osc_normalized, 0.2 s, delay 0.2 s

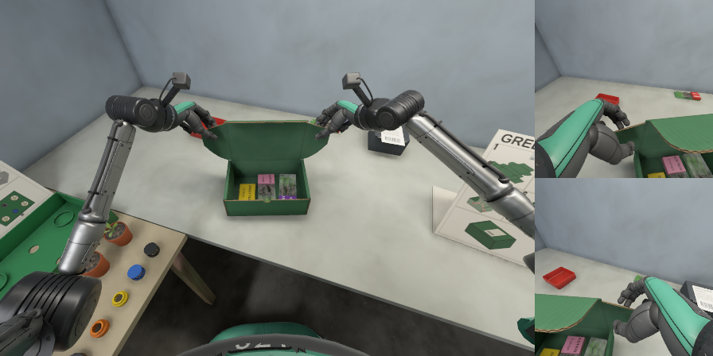R 585 -174 204, 17 55 -82, 97 -25 3, 28, tips 15 25 125, 24 68 125, 6 69 125, -10 41 66, -22 39 59. L 594 119 204, 12 -56 -82, -98 -18 -2, 28, tips 15 -25 124, 23 -68 125, 6 -69 125, -10 -40 66, -22 -39 60. Base. Head -3 46. Camera 109 -4 575, 64 -4 -77, -5 -100 0

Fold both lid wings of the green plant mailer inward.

[0.000, 0.000, 0.000, 0.000, 0.000, 0.000, 0.56, 0.000, 0.041, 0.000, 0.000, -0.031, 0.000, -0.001, -0.029, 0.000, 0.000, 0.000, 0.000, 0.000, 0.000, 0.000, 0.000, 0.000, 0.000, 0.000, 0.000, 0.000, 0.56, 0.000, -0.041, 0.005, 0.000, 0.025, 0.000, 0.000, 0.025, 0.000, 0.000, 0.000, 0.000, 0.000, 0.000, 0.000, 0.000, 0.000, 0.000, 0.000, 0.000]
